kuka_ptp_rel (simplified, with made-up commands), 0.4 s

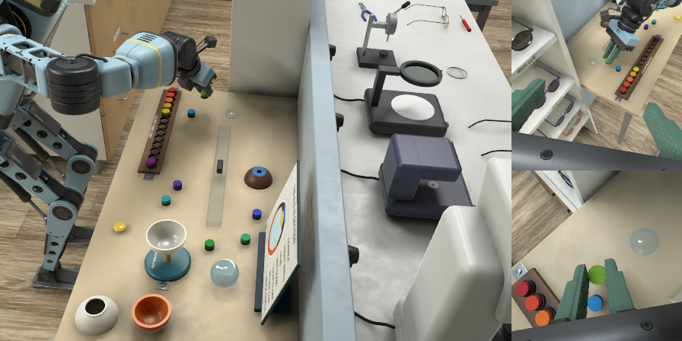R joints 130 46 -106 109 -87 48 5, 547 -124 936, 28 45 -84, 84 -54 0, 19. L joints 106 46 -26 131 -85 88 7, 411 140 1202, 46 -67 -58, -89 -38 -27, 110. Torso joints 386. Base. Camera 636 -1373 1781, 4 74 -67, 100 1 7

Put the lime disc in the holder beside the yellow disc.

R: PTP_REL {A1 -1.64, A2 12.37, A3 2.25, A4 9.56, A5 7.60, A6 3.70, A7 -20.40}
R: GRIP(11.5)
L: PTP_REL {A1 0.01, A2 0.01, A3 0.02, A4 -0.05, A5 0.02, A6 0.01, A7 -0.05}
